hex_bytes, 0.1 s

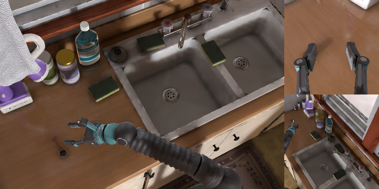R -203 1171 418, -87 47 15, 17 -1 99, 54. Camera 1407, 5 89 45, 100 -5 0

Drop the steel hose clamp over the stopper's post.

7D073D85D8438007E46FC
